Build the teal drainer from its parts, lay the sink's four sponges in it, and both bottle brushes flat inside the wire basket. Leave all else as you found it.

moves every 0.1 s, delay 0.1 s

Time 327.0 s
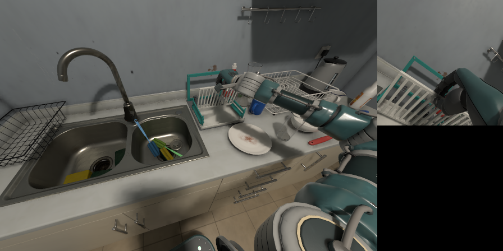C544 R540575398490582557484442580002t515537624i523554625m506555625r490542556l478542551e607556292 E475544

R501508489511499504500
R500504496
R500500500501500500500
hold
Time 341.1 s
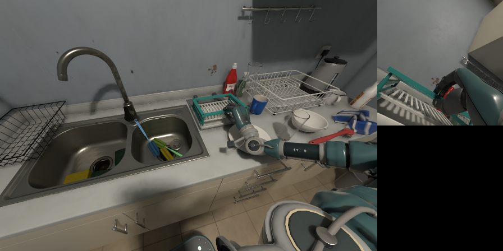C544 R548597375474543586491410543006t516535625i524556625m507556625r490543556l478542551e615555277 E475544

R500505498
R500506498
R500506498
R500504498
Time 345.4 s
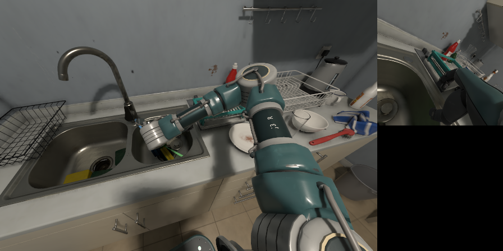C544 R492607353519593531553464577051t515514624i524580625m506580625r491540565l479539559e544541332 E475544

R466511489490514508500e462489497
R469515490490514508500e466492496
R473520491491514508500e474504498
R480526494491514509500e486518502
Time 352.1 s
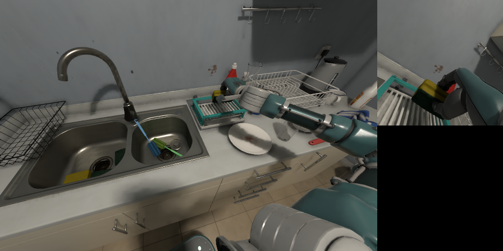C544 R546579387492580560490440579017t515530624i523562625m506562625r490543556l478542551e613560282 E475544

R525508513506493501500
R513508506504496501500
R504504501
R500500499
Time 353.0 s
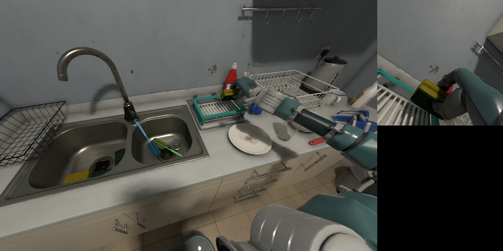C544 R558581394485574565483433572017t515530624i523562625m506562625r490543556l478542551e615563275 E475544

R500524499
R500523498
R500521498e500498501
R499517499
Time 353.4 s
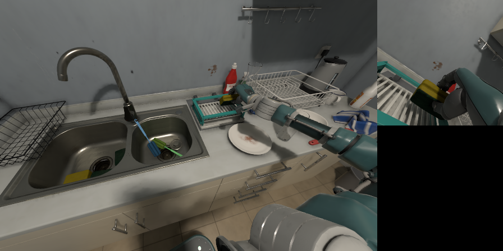C544 R558590394484575565482433572017t515530624i523562625m506562625r490543556l478542551e615565275 E475544

R499513499500499500500t501506499i500499499m500500499r500499501l500499501
R500508499t501495500i500508500m500508500r500499503l500499503
R500504498t500489500i500513500m500513500r500498508l501497506
Rt500489500i500512500m500511500r500498507l501498507
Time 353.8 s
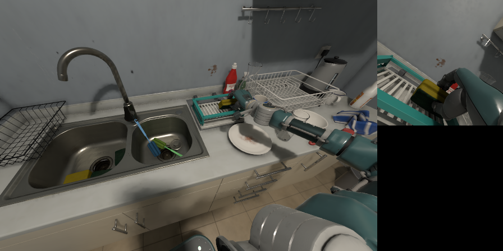C544 R558596394483574565481433572024t515527624i524565625m506566625r490542557l478541552e614564276 E475544

Rt500491501i500509500r500499505
Rt500496500i500503500r500499503
Rt500499500m500500501r500500502
Ri500498500m500499500
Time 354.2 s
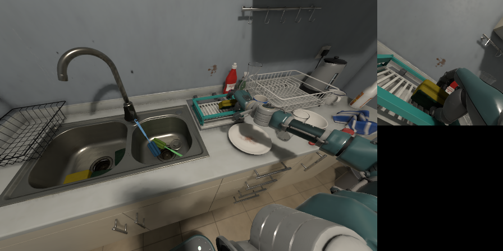C544 R558597394483574565481433572046t515517624i524578625m506577625r490540565l479539559e614564276 E475544

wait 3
R500499498
hold
Rt501499500
hold
hold
R501493494
R502488490
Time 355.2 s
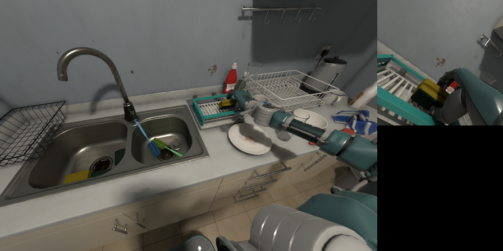C544 R558597394483575565481433572043t515518624i524576625m506576625r490540566l479539559e614564276 E475544

R502484488
R501483490t499500500
R501478494
R500473497t500497500i500503500m500503500
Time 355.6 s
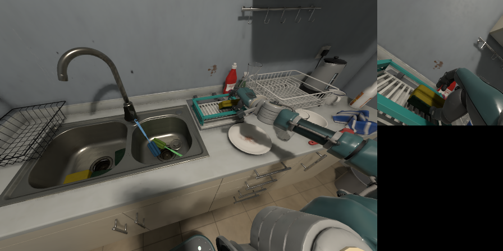C544 R559590390483574565482433572045t515517624i524576625m506576625r490540566l479539559e616564272 E475544

R499468498t500492500i500509500m500509500
R498467499t500487500i500514500m500514500
R499478499t500485500i500515500m500515500
R499491499
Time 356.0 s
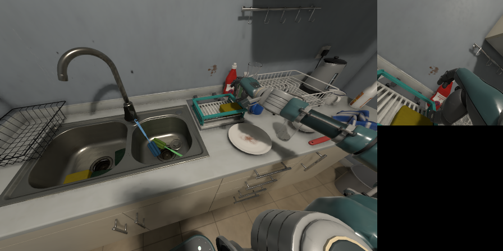C544 R559578390483574565481433572066t515507624i524588626m506588625r490540566l479539559e616561271 E475544

hold
hold
B500501501
B503509507
B508523519
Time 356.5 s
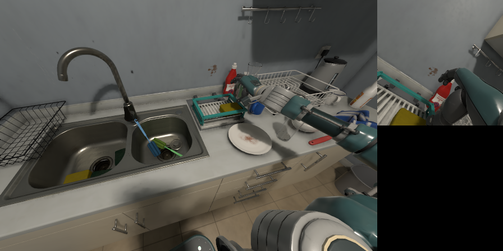C544 R559577390483574565482433572081t515499624i524595626m506595625r490540566l479539559e616560271 E475544

B513539533
B516550542
B517553544
B515549540
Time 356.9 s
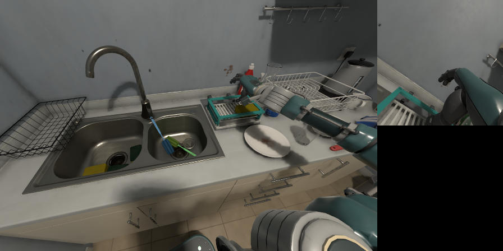C544 R558577390483574565481433572081t515499624i524595626m506595625r490540566l479539559e615560271 E475544

B512538532
B507522519
hold
hold
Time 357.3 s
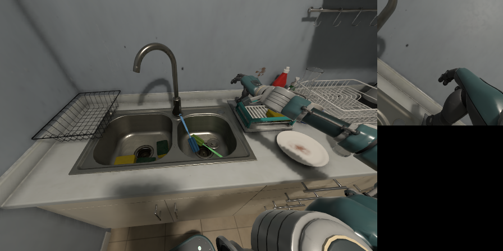C544 R560577390484574565481433572081t515499624i524595625m506595625r490540566l479539559e617560271 E475544

hold
hold
hold
hold
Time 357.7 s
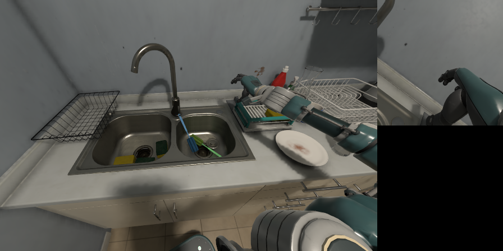C544 R559577390483574565482433572081t515499624i524595625m506595625r490540566l479539559e616560271 E475544

hold
hold
hold
hold
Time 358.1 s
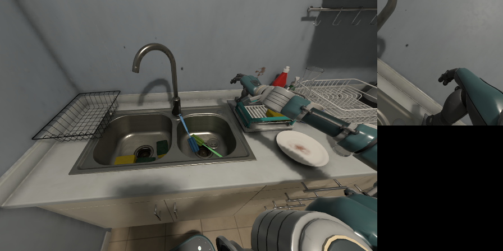C544 R559577390483574565482433572081t515499624i524595625m506595625r490540566l479539559e616560271 E475544

R484494492497501498500
R468491486494502497500
R456500481492503496500
R454513480491503495500
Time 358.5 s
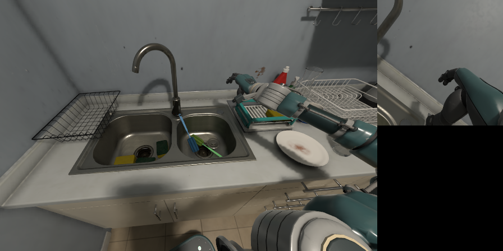C544 R551575387486578561481438576081t515499624i524595625m506595625r490540566l479539559e615559274 E475544

R453519480491503495500
R452520480491503495500
R452521479491504496500
R452521479491504496500
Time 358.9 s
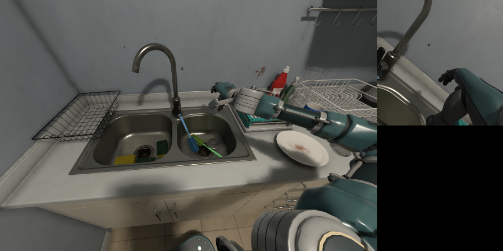C544 R532584378495586550481450584081t515499624i524595625m506595625r490540566l479539559e611556286 E475544

R453521480491503496500e470489541
R453520480491503496500
R453520480491503496500
R453522479490503496500
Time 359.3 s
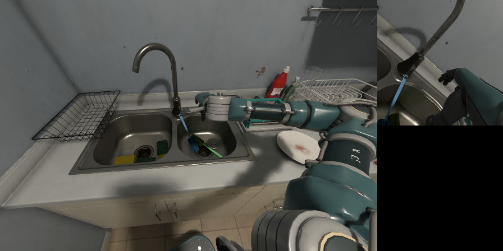C544 R513593370502592539484462591081t515499624i524595625m506595625r490540566l479539559e599551304 E475544

R453521480490503496500
R453520480490503496500e447496535
R453521480491503496500e445496531
R453521480491503497500e445498526
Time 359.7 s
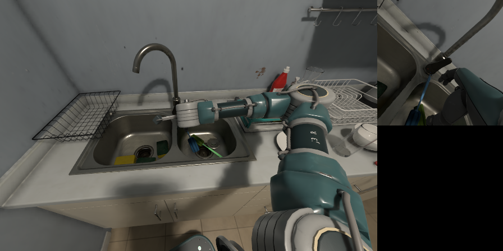C544 R496601363507596527486474596081t515499624i524595625m506595625r490540566l479539559e579550321 E475544

R454522479490503497500
R454520480490503497500
R453521480491503497500
R453521480491503497500e443510508
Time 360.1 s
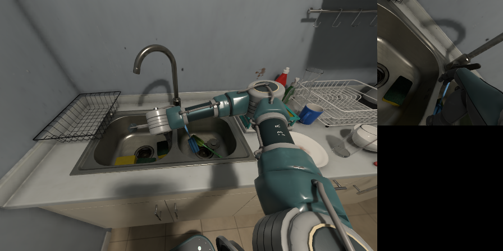C544 R475613354514598511490490599081t515499624i524595625m506595625r490540566l479539559e556552331 E475544

R454521480491503497500e444509504
R454521480491503497500
R455523480490503497500
R458528481490503497500
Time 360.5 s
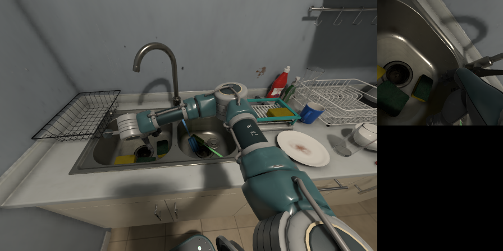C544 R456620346518598497494504600081t515499624i524595625m506595625r490540566l479539559e532555333 E475544

R467534486491503498500
R477539491492503498500e472522492
R489536495495502499500
R495527498497501500500
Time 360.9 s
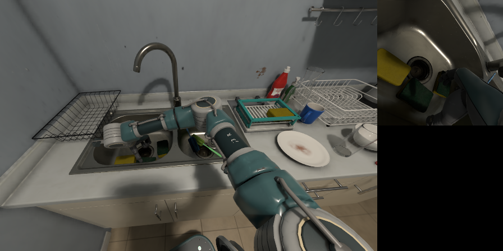C544 R444635341522596483499517598081t515499624i524595625m506595625r490540566l479539559e516564331 E475544

R500515499
R500505499
hold
hold
R499511499
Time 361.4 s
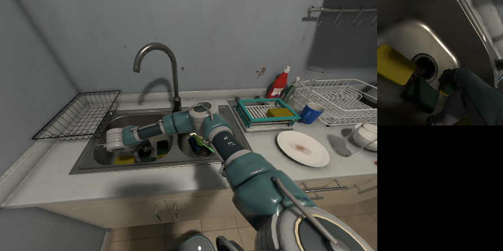C544 R443641340521596481500519598081t515499624i524595625m506595625r490540566l479539559e514568330 E475544

R498522500
R498529500
R497527500
R498524499e493512495
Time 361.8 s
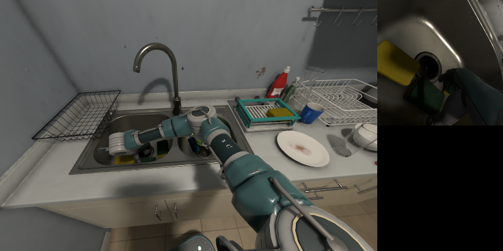C544 R443648341521596481500519598081t515499624i524595625m506595625r490540566l479539559e513573328 E475544

R498520499t500504500i500498500m500497500e494508496
R499514500t500509500i500492500m500491500
R500509499t500513500i500488500m500488500
R500504499t500513500i500489500m500488500
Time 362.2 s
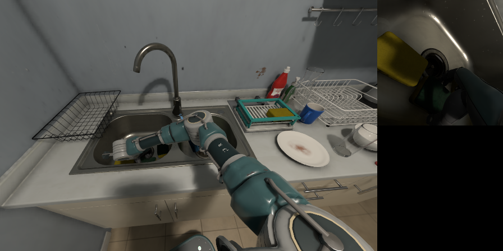C544 R442657341521596481500519598077t515501624i524593625m506593625r490540566l479539559e511577327 E475544

R500502499t500512500i500489500m500488500
Rt500511500i500488500m500488500
Rt501500500i500496500m500496500
Rt501506499m500498499r500500499
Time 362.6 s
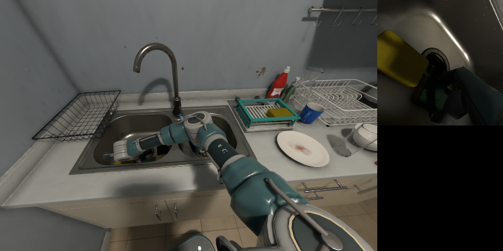C544 R442658341521596482500519598054t515511624i524581626m506580625r490540566l479539559e511577327 E475544

Rt501513499i499496499m500496498r500500497l501501498
Rt501517498i499493499m500493498
Rt501515499r500500497l501500497
Rt501513499i500493499m500493499r500500497l500500498
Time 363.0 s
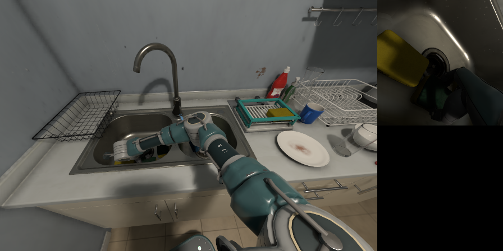C544 R442658341521596482500519598048t515515624i523578625m506577625r490540564l479540558e511578327 E475544

Rt501512499m500493499l500500498
R499499499t501512498i500493499m500493499r500500497l500500498
R499493499m500493499l501501498
R500484499t501512498i500493499r500501497l501501498
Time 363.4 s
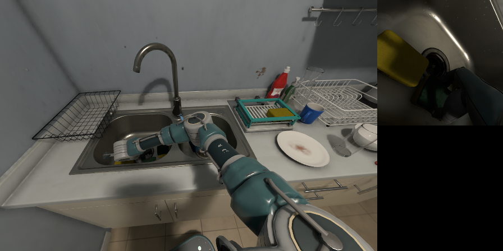C544 R442658341521596481500519598041t515519624i524575625m506575625r490540560l479540555e511577327 E475544

R500473499m500493498r500501497l500501498
R500463499m500493498l500500498
R499452499t501511498i499493499r500501498l500501498e503475506
R499445499e503470506
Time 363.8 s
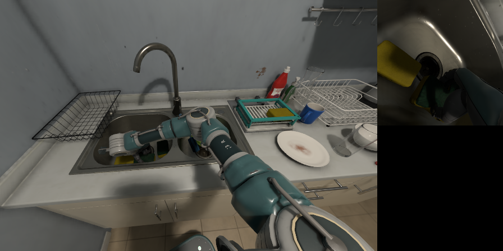C544 R442646341521596482500519598039t515520624i524574625m507573625r490541557l479541552e512573328 E475544

R500442499499500499500t501512498r500501499l500501499e503469505
R501443499m499493498r499501499e505470504
R503443500499500500500e506470504
R508445501499499500500
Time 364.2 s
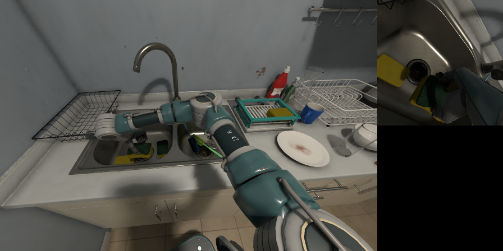C544 R442622341521596481500520598037t515521624i523573625m506573625r490542556l478542551e514560331 E475544

R522454505m500493499r500501500
R537467509498500499500
R548479512i500494499
R553486513t500512498e552492503
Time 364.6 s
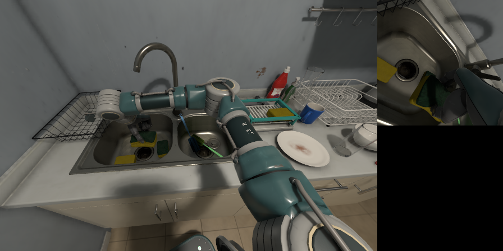C544 R454605344521595479499522598037t516521624i523573625m506572625r490543556l478542551e524550333 E475544

R554490513499500500500i500493499
R554490513
R553491513499499499500t501512498m500493498
R554490513499499499500
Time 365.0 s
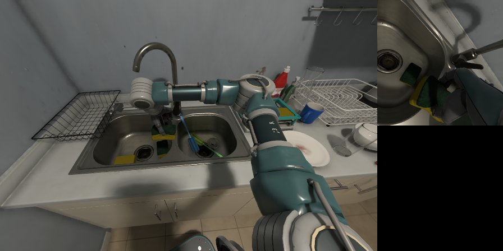C544 R476600349521595478499523597036t515521624i524572625m507572625r490543556l478542551e547548332 E475544

R554490513e551498486
R554490513499500500500e549498483
R553490513t501511498e547497480
R553491513499500499500t501510498m499494498
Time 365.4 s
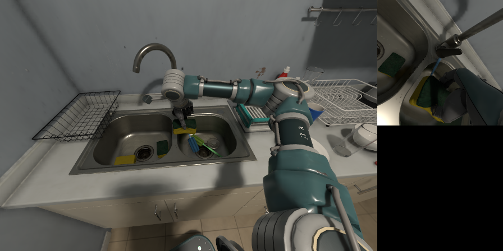C544 R499597355521595477498524597035t515522624i524572625m507571625r490543556l478542551e568548326 E475544

R554490513499500499500t501509499i499495500
R554490513498500499500
R554490513
R554490513t501510499m500495499
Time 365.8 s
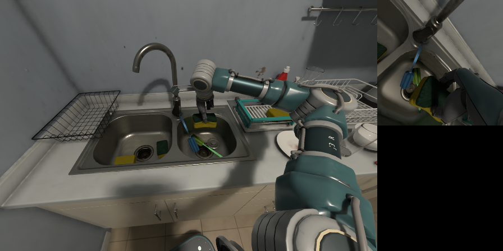C544 R521593360522594475498526596037t515520624i524572626m506571625r490543556l478542551e585548316 E475544

R554490513499500500500t501508499i500495499l500500501
R553490513t500507499i500496499m500496499r500499501
R553490513t500507499r500499502l501499502
R554490513500499499500t500506499i500497499m500496499r500499503l501499503
